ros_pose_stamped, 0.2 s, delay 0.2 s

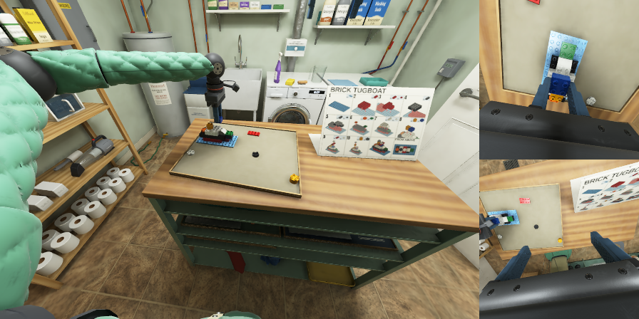R 787 -208 488, 0 0 -100, 0 -100 0, 110. L 824 159 134, 0 0 -100, -99 13 0, 30. Camera 148 7 470, 75 6 -65, 8 -100 0
right_pose: {position: {x: 0.7871, y: -0.2079, z: 0.4877}, orientation: {x: 1.000, y: 0.000, z: -0.001, w: 0.001}}
right_gripper: {position: 0.1100}
left_pose: {position: {x: 0.8237, y: 0.1594, z: 0.1336}, orientation: {x: -0.658, y: 0.753, z: -0.002, w: 0.002}}
left_gripper: {position: 0.0304}

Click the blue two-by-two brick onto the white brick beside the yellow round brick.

right_pose: {position: {x: 0.7875, y: -0.2075, z: 0.4875}, orientation: {x: 1.000, y: 0.000, z: -0.001, w: 0.001}}
left_pose: {position: {x: 0.8193, y: 0.1728, z: 0.1322}, orientation: {x: -0.656, y: 0.755, z: 0.001, w: -0.001}}
left_gripper: {position: 0.0009}
